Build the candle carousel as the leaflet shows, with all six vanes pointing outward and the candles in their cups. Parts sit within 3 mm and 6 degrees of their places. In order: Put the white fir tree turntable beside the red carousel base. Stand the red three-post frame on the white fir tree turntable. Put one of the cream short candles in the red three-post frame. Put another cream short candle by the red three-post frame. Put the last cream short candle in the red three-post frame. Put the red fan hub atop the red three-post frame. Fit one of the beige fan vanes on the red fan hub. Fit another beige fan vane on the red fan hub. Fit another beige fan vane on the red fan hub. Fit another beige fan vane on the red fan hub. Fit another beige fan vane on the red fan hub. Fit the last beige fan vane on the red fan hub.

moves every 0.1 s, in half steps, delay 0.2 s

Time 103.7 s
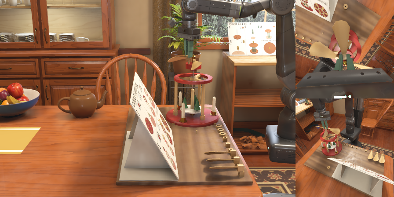C517 R545580657502600502450499587011e636522643

R501512498502500497500
R500514497
R500514497501500498500
R501510498501500498500
R502508501
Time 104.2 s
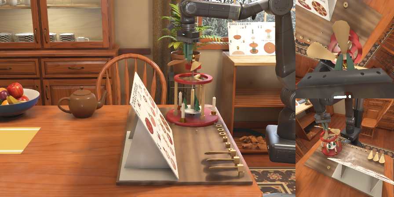C517 R545583657504600503450499587011e634522643

hold
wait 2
R503502500500500500510
R503502500500500500503
hold
hold
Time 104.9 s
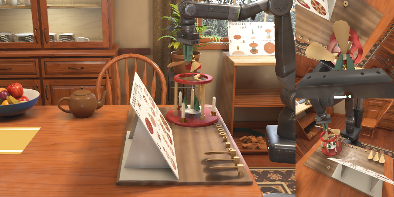C517 R545584657504600504450499587011e634522643

hold
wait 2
R500486500
R501468498
R507452490500504500500
R513444475500508500514
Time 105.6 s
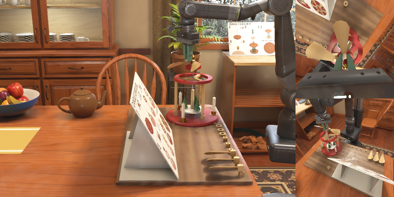C517 R544583657504600504450499587014e634522643

R528464441499510502500
R544492406499512502500
R552504392499512502500
R549508390499512502500
R545518392497514500500
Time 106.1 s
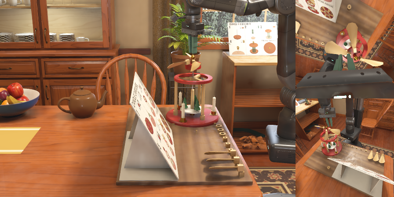C517 R550573644504600503457499590021e640521640

R542530392497514500500
R535548399499514502500
R527564403499514502500
R523574405497514500500
R522576407497512500500
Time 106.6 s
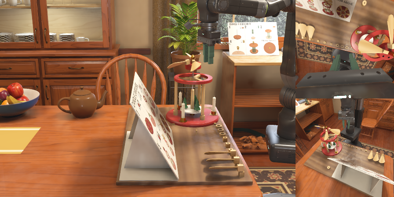C517 R562580614503600502469499595028e649519636

R520576408497512500500
R519578410499514502500
R519578410499514502500
R520578408499512502500
R520578408497512500500
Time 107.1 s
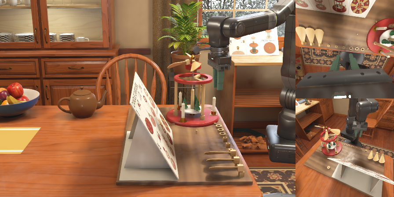C517 R567600588502600502481499598028e646520628

R520576408496514502500
R519576410498514503500
R518578411499512502500
R515580422498510499500
R513580438497510498500
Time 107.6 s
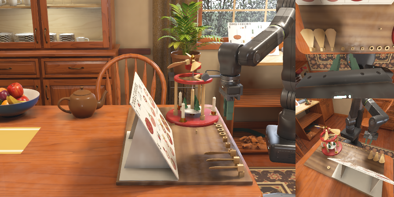C517 R573620562500600501494499600028e640525613

R508564466497506498500
R503544490500502497500
R500522500
hold
hold
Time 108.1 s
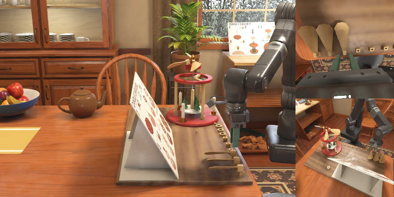C517 R575638548503600501501499600028e634532600

hold
R502502501
hold
R500502503
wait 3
R502512501
R502522501497498500500
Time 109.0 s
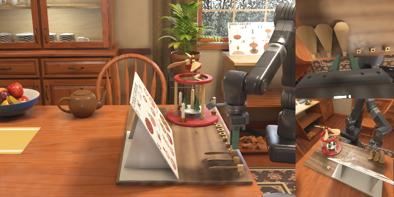C517 R575639548503600500501500600028e633533600

R502526501
R502524501
R502516501
hold
hold
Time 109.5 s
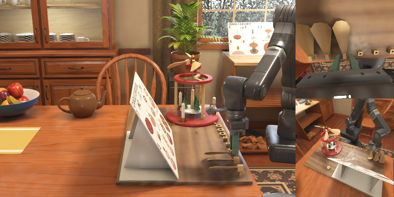C517 R575645548503600499500501600028e632534598

R502500501500500500472
hold
hold
hold
hold
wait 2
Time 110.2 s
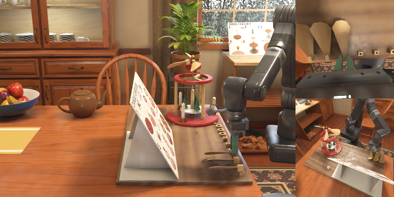C517 R576645548503600499500501600011e632534598

hold
R500488503
R499472504
R497452510500508500500
R495442524502520501500
R491424546502536501500
R487410562500552500500
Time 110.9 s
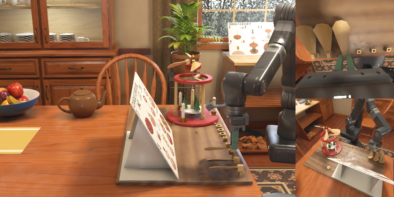C517 R575639549503600499503501600011e633532601

R486404569500558500500
R486404569502560501500
R486404569502560501500
R487404572503560500500
R487402572503560500500
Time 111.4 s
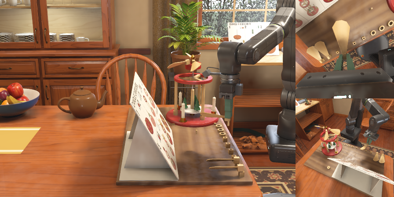C517 R572614565501600499548501588011e641524617

R485402571503558500500
R485404571503558500500
R485406571503560500500
R487408575502560501500
R487416582503562500500
